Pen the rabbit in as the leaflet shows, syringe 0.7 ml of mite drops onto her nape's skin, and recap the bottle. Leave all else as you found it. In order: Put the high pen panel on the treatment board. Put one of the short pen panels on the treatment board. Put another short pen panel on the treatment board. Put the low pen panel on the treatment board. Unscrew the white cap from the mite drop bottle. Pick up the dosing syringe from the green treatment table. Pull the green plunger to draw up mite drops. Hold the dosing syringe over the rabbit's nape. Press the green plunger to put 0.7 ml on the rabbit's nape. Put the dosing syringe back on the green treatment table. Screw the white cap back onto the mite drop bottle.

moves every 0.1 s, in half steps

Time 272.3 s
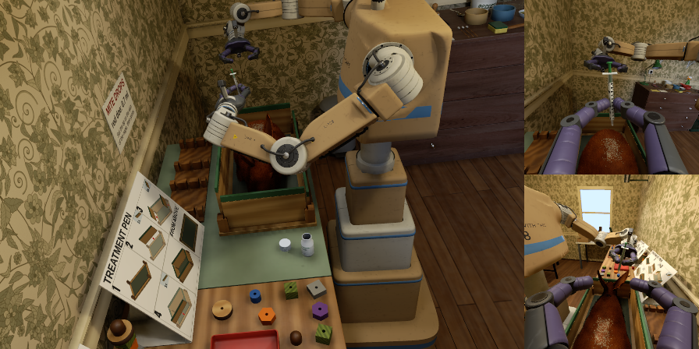C538 R469646588514511402401496486049t500467631i500532632e520625657 L465654550517503598597484483003t500509646i500490646e502653455

R531496494512472564500 L492508379481526517500e456372455
R531498494513468567500 L495518378476522519500e470374463
R529498493512464564500 L500526381470518517500e482388474
R527500497512462564500 L502534382466514516500
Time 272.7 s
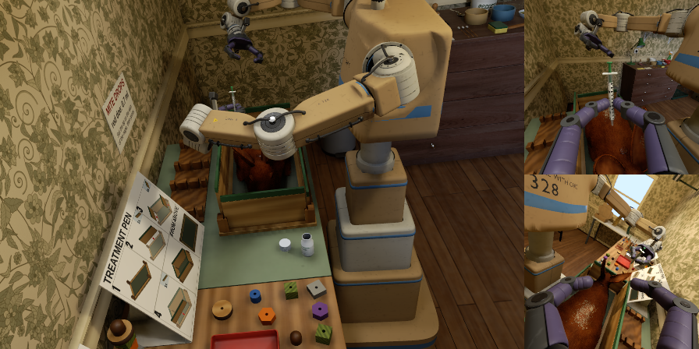C538 R475647588526528408419455464049t500467631i500533632e519613656 L463658527531520593595492470003t500509646i500490646e497630446

R526502498512460561500 L505544388463510514500
R525504500510456560500 L506550394460506510500
R524504502511454559500 L507558396459502507500
R523504504511452559500 L503562399459498504500
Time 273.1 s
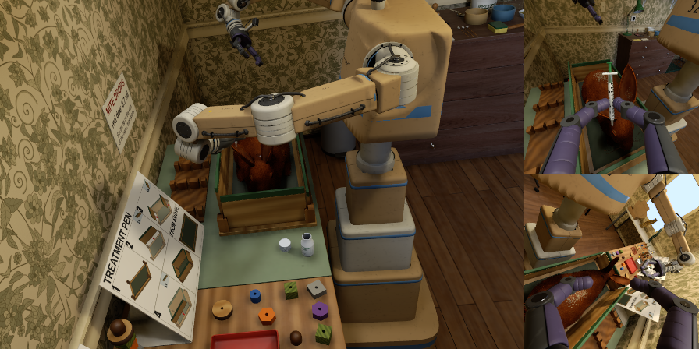C538 R479648589535547419459431441049t500467631i500533632e518599652 L463669505533545583594491468003t500509646i500490646e497619441

R522506505513450555500 L500568406460496503500
R522506505514448553500 L493572409462494499500
R521506507513448551500 L488576415464494498500
R525506509513446551500 L483582420465494501500
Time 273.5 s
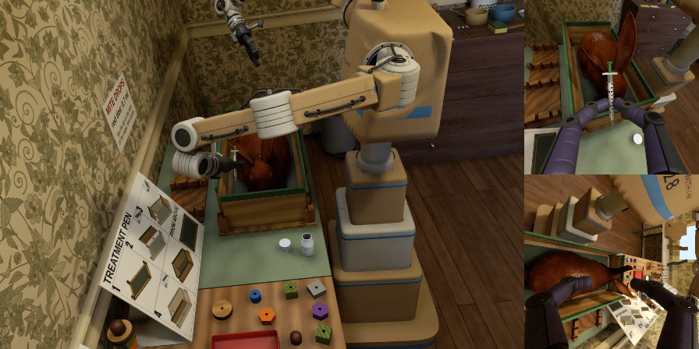C538 R483651591539568437510429430049t500467631i500533632e519585645 L461685486530564571595483475003t500509646i500490646e497618443

R525506512516444550500e507450458 L481588428465496506500
R525506512519444547500e507458463 L481592435465498510500
R526506515520444543500e508464470 L482598446461502517500
R528504516520440543500e512468479 L482602454457508524500
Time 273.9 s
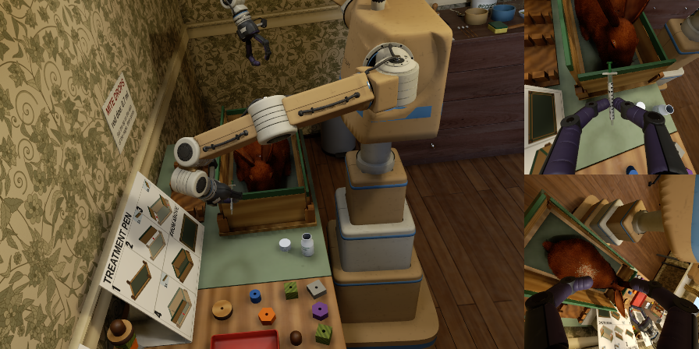C538 R487653594533586461557449436049t500467631i500533632e522576640 L456704472525581553597483480003t500509646i500490646e495625448

R528504520519438540500e513478489 L489604462452512528500
R525504521519438540500e514486499 L495602468447512530500
R522504522518438537500e511496509 L500594475447512530500
R521502523517440535500e514496512 L500586479452514528500
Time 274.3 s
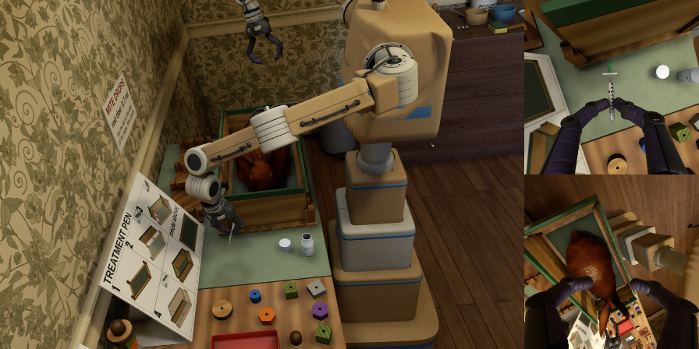C538 R492655599518597484591477465049t500467631i500533632e526573641 L454726464511597521597494475003t500509646i500490646e496631448

R518502521516446529500 L502578485462510523500
R515504518516454525500 L503574490472508517500
R513502514513466518500 L503564495483504509500
R510500510508474514500 L503556499493502505500
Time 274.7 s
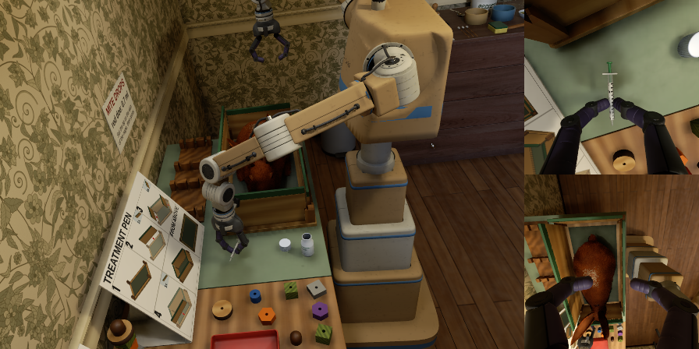C538 R494656603503600498600497496049t500467631i500533632e530570643 L453741461501600501595499470003t500509646i500490646e497639452

R506500506505486507500 L502534501
R504498500
hold
R503498499500500500500
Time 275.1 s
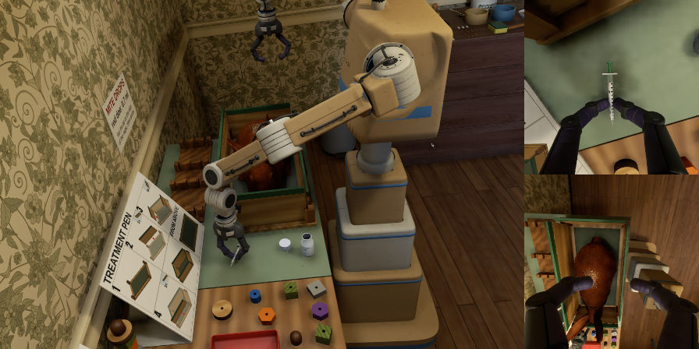C538 R494656604500600500600500502049t500467631i500533632e531570643 L453746461500600500595500470003t500509646i500490646e498643455

R503498499
hold
hold
hold
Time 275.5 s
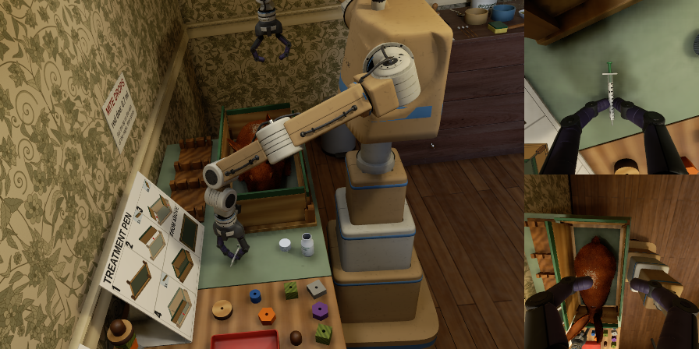C538 R494656604500600500600500502049t500467631i500533632e531570643 L453746461500600500595500470003t500509646i500490646e498643455

hold
R503498504 L506496501
hold
hold
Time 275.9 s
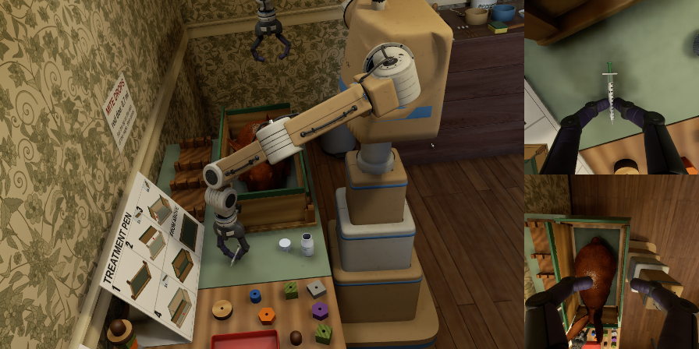C538 R494656604500600500600500502049t500467631i500533632e531570643 L453746462500600500595500470003t500509646i500490646e498643455

R503498499
hold
hold
L504500500
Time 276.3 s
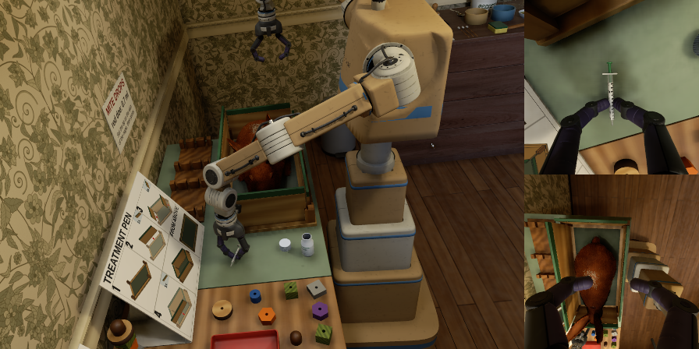C538 R494656604500600500600500502049t500467631i500533632e531570643 L453746462500600500595500470003t500509646i500490646e498643455

L504504500
L506506501
L504504500
L505504498
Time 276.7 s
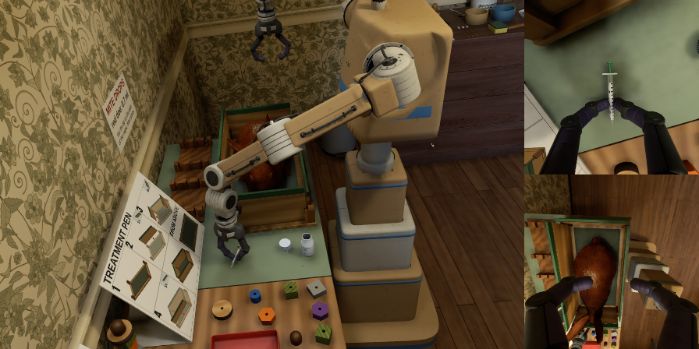C538 R494656604500600500600500502049t500467631i500533632e531570643 L453748462500600500595500470003t500509646i500490646e498644457

L505506498
L507506499
L504496500
hold
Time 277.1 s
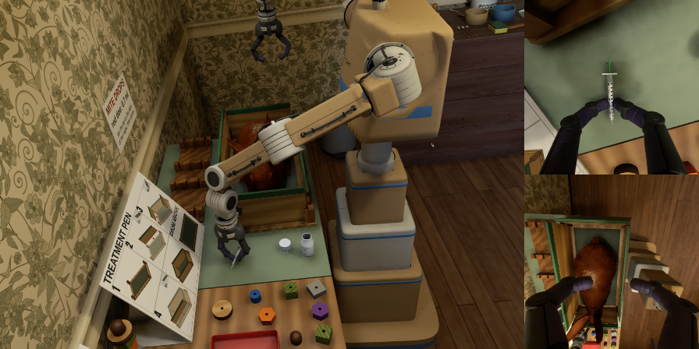C538 R494656604500600500600500502049t500467631i500533632e531570643 L453748462500600500595500470003t500509646i500490646e498645458

hold
hold
hold
hold
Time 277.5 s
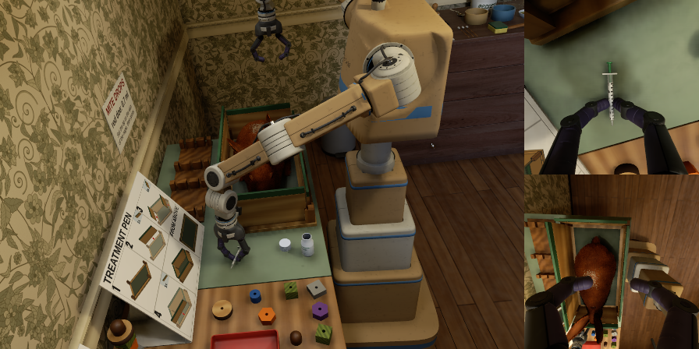C538 R494656604500600500600500502049t500467631i500533632e531570643 L453748462500600500595500470003t500509646i500490646e498645458

Lt500495498i500507497
L504496500t500498499i500503499
Lt500501500i500499500
Lt500503500i500497500
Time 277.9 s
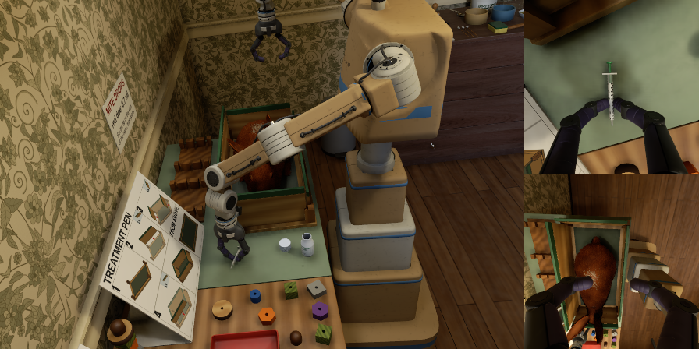C538 R494656604500600500600500502049t500467631i500533632e531570643 L453748462500600500595500470004t500510646i500489646e498645458

Lt500505500i500495500
Lt500517500i500484500
Lt500530499i500474500
Lt500534498i500475500
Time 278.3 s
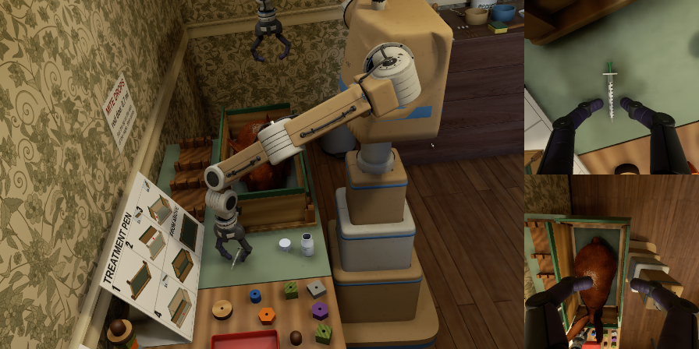C538 R494656604500600500600500502049t500467631i500533632e531570643 L453748462500600500595500470034t500527646i500476646e498645458

Lt500521499i500478500
Lt500504500i500485499
Lt500496501i500490499
L507494499t500495501i500497500
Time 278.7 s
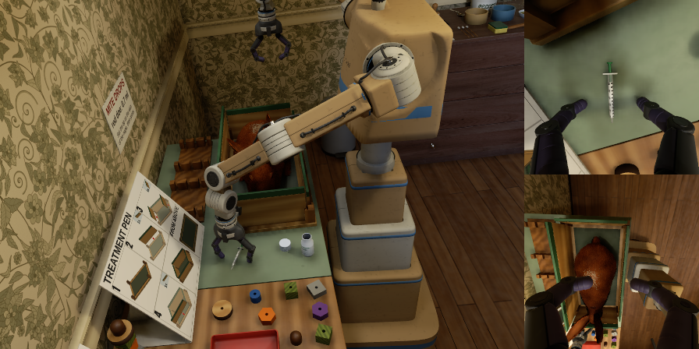C538 R494656604500600500600500502049t500467631i500533632e531570643 L453748462500600500595500470074t500544645i500454646e498645458

Li500504501
Li500506501
L504494500
L504488500
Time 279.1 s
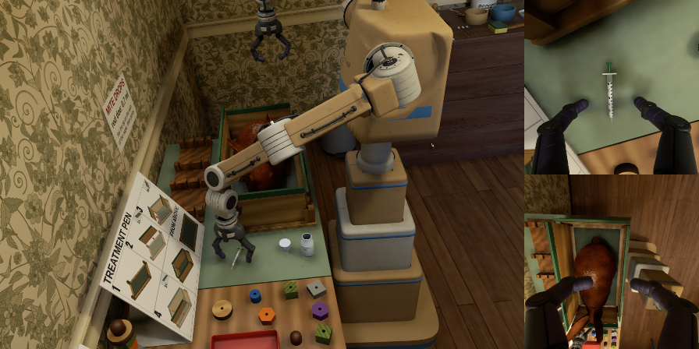C538 R494656604500600500600500502049t500467631i500533632e531570643 L453748462500600500595500470068t500542646i500458647e498645457

L504478500
L505462498
L504444500
L505426498
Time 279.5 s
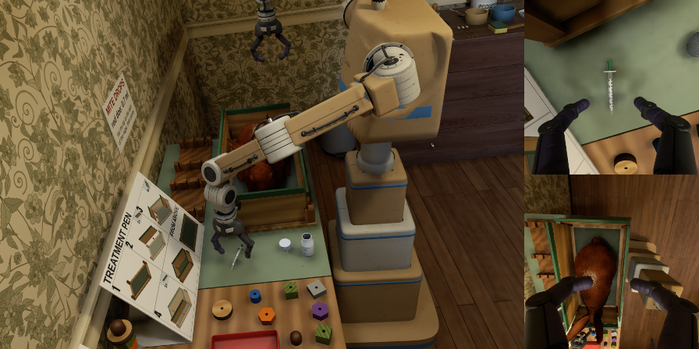C538 R494656604500600500600500502049t500467631i500533632e531570643 L453741462500600500595500470067t500542646i500459647e497639451

L505416498
L505416498
L504426500
L504452500
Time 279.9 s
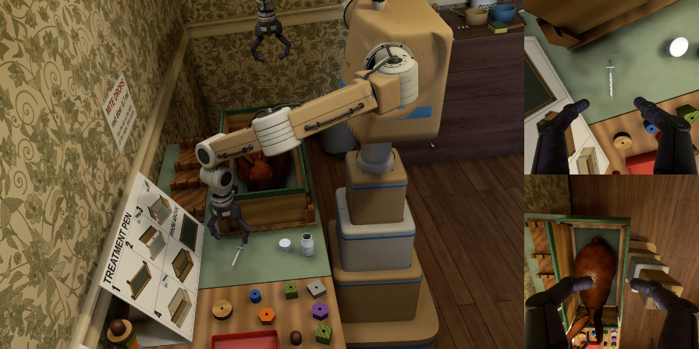C538 R494656604500600500600500502049t500467631i500533632e531570643 L453726462499600500595501470067t500542646i500459647e497628443

L504478500
hold
hold
hold
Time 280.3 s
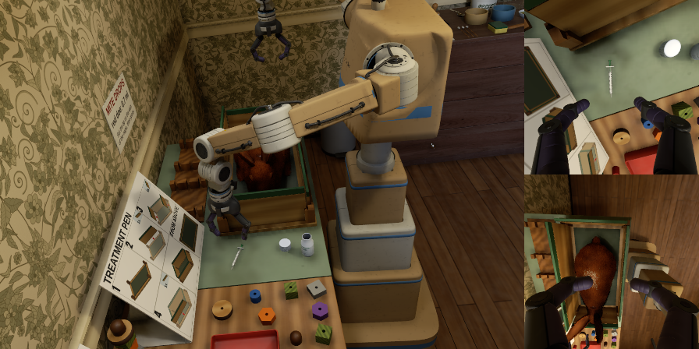C538 R494656604500600500600500502049t500467631i500533632e531570643 L453723462500600500595500470067t500542646i500459647e497626443

hold
hold
B494504505
B482511515
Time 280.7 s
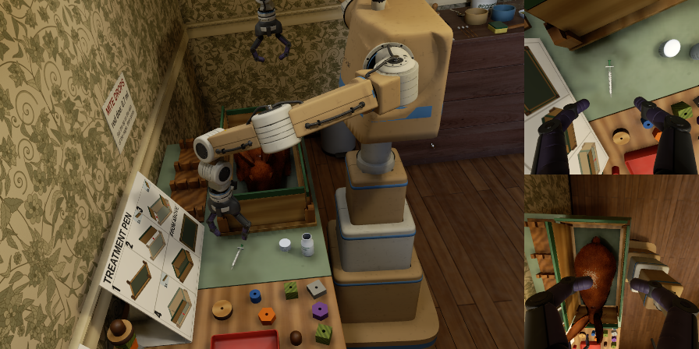C538 R494656604500600500600500502049t500467631i500533632e532570642 L454723461500600500596500471067t500542646i500459647e498626442

B469518526
B458524536
B451527542
B448529544
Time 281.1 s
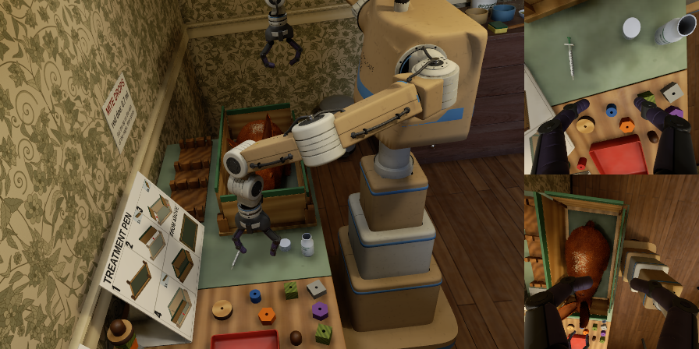C538 R505656586500600500599500512049t500467631i500533632e538570629 L478723440500600500598500480067t500542646i500459647e523626425

B449528542
B456525537
B467519529
B480512517
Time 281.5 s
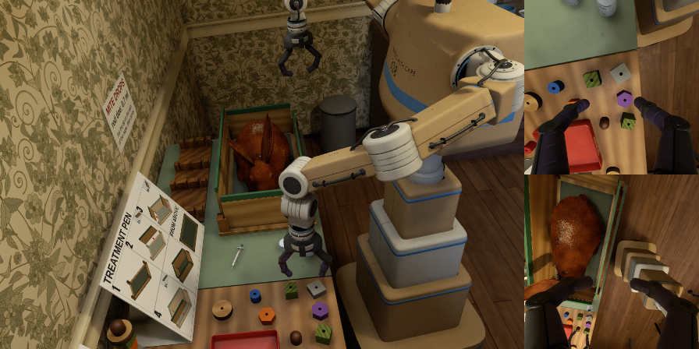C538 R518656568500600501598500522049t500467631i500533632e545570614 L506723420500600501600500490067t500542646i500459647e552627411

B493507509
B505508514
B514514527
B520523542
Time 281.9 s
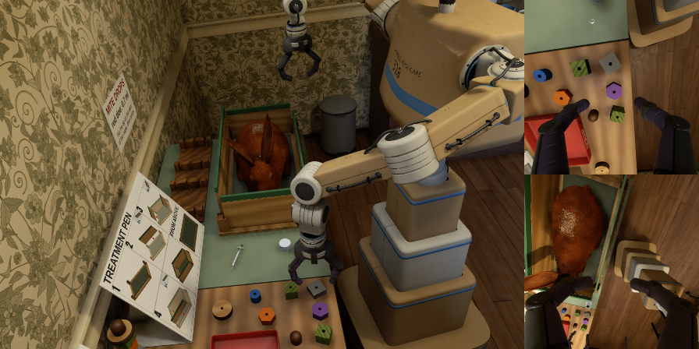C538 R514656561500600500596500527049t500467631i500533632e540570606 L510723413500600500600500495067t500542646i500459647e557627405

B525531555
B530537566
B533540573
B534543577
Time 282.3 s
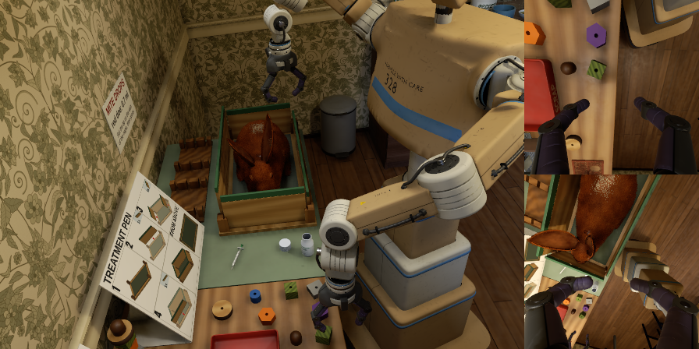C538 R500656525500600500590500544049t500467631i500533632e518570576 L523723379500600500599500513067t500542646i500459647e570627380

B533542574
B531540570
B528535562
B523529552
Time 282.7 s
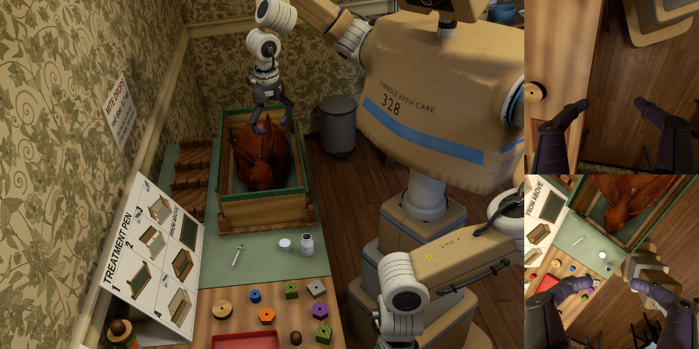C538 R492656485500600500580500560049t500467631i500533632e499570539 L543723345500600500595500532067t500542646i500459647e589626356

B517521538
B510512522
hold
hold
